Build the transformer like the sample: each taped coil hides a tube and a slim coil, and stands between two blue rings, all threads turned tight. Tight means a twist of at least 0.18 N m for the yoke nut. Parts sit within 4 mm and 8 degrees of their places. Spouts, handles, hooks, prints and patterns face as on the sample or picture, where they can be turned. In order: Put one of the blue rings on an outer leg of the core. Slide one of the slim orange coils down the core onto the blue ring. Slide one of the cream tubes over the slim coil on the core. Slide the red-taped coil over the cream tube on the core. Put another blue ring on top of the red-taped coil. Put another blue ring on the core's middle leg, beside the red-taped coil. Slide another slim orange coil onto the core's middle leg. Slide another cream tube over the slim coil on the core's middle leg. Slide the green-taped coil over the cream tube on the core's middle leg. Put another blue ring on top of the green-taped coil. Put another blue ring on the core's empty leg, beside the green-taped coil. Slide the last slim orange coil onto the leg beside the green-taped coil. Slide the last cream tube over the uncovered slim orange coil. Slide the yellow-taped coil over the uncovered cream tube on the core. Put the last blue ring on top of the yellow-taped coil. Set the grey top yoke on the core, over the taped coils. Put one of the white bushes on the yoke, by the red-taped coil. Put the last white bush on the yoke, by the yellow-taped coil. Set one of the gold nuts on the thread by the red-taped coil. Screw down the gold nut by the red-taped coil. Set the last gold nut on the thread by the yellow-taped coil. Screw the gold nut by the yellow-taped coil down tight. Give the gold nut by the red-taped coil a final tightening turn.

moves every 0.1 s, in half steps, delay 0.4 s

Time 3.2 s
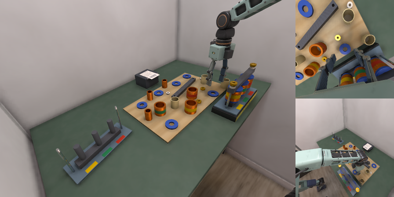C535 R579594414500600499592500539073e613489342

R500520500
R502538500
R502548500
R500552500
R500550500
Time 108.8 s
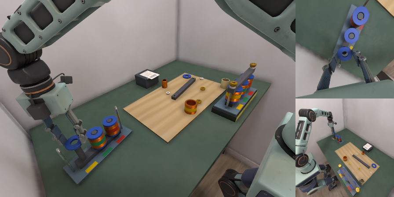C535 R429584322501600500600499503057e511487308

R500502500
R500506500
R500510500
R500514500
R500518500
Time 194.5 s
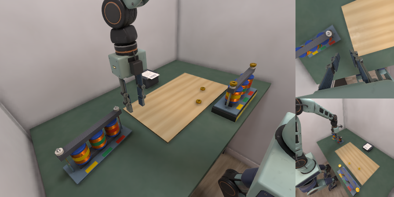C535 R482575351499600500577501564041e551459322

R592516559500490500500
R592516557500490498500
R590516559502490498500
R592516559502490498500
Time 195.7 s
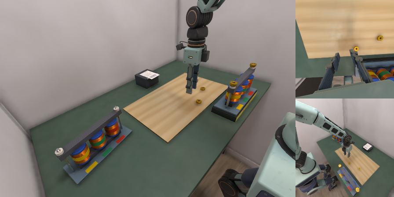C535 R543586390500600499559501581041e573457333

R502520500
hold
hold
hold
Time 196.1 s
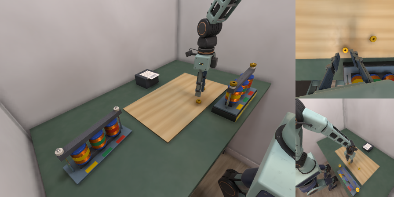C535 R554597397499600499556501583041e575462343

R500510500
R500520500
R500534500
R500540500
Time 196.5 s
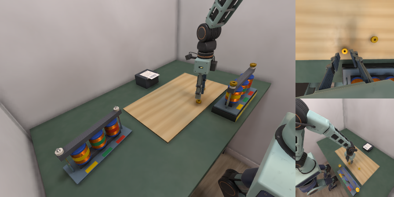C535 R554600397500600500555500584041e574463345

R500536500
R498522500
R498510500
hold
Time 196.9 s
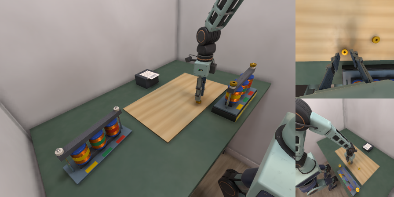C535 R554604397500600500555500583041e573465347

hold
R502500500500500500475
hold
R500500500
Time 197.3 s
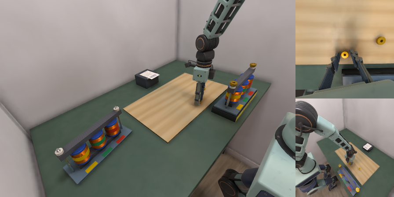C535 R554610397500600500555500583041e572468351

hold
hold
hold
R500498500
R500490500
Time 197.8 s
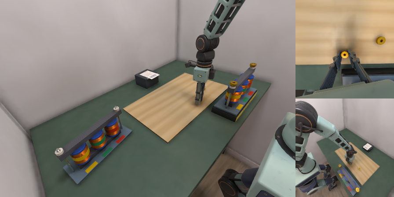C535 R554610397500600500555500583027e572468351

R500476500
R498456498
R492436497
R477420493500496500500
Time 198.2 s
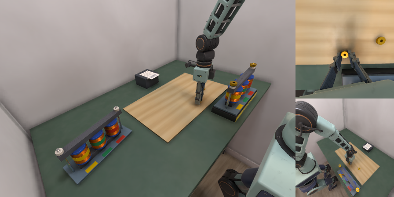C535 R554610397500600500555500583026e572468351

R460414487498492500500
R439424475498488500500
R420442470500484500500
R409458465500482500500
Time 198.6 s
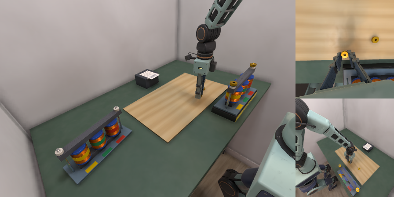C535 R553598397500600501555499584026e574463345

R403470464498482500500
R401476462498482500500
R403476462500480500500
R403474464500480502500e478504501
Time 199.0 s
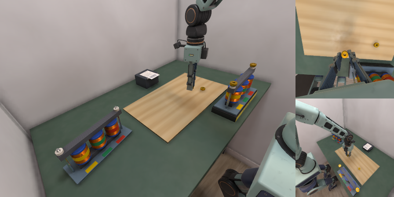C535 R538583391500600501546499589026e572457333

R401474462498482502500
R403476464498482502500
R401476462500480500500
R403476462500480500500
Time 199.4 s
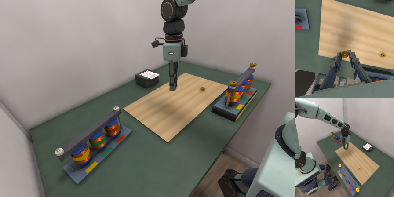C535 R516577383501600500532499595026e566457330

R401476464500480502500
R403476464500482502500
R403476462500482502500
R403478464500482502500
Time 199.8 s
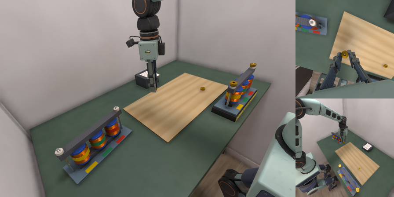C535 R494571374501600500518500598026e559459331

R409482467500482500500
R424490471500484500500
R445502479500488502500
R470512488
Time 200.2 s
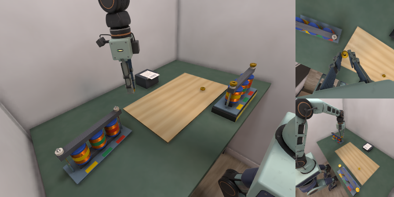C535 R473566366500600500504500600026e549464333

R490516497
R500512500
hold
hold
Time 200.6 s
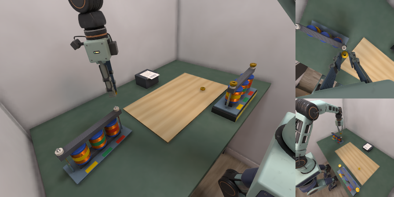C535 R458565361501600500493500600026e538471333

hold
R500506500
R500514500
R498524500
